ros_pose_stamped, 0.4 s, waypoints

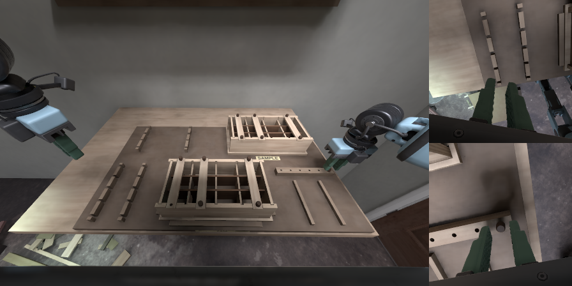R 476 -424 942, 0 -1 -100, -1 -100 1, 25. L 399 344 1107, 0 0 -100, -42 -91 0, 16. Base. Head 0 45. Camera 169 0 1368, 71 0 -71, 0 -100 0
right_pose: {position: {x: 0.4759, y: -0.4243, z: 0.9420}, orientation: {x: 1.000, y: -0.004, z: 0.002, w: 0.003}}
right_gripper: {position: 0.0253}
left_pose: {position: {x: 0.3986, y: 0.3436, z: 1.1075}, orientation: {x: -0.977, y: 0.215, z: 0.002, w: 0.002}}
left_gripper: {position: 0.0159}
base: {forward: 0.0000, left: 0.0000, turn_left: 0.000}
head: {pan: 0.001, tilt: 0.784}

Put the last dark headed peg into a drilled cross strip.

right_pose: {position: {x: 0.4759, y: -0.4242, z: 0.9323}, orientation: {x: 1.000, y: -0.004, z: 0.002, w: 0.003}}
base: {forward: 0.0002, left: 0.0000, turn_left: 0.000}
head: {pan: 0.004, tilt: 0.782}
